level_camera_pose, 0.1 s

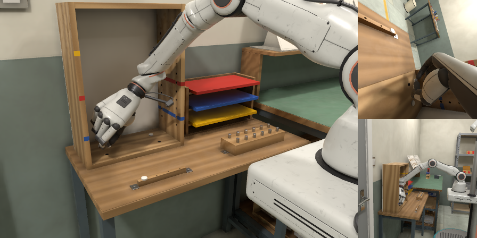R -238 427 900, -46 88 11, -34 -6 -94, 0, tips 25 50 155, 26 82 157, 9 62 100, -14 58 89, -30 56 80. Base. Camera 480, 0 35 94, 100 0 0
R441607475454588511466494406000t500500500i500500500m500500500r500500500l500500500 B500500500

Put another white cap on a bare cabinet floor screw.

R438609477451587507471491405000t500502499i500499499r500500501
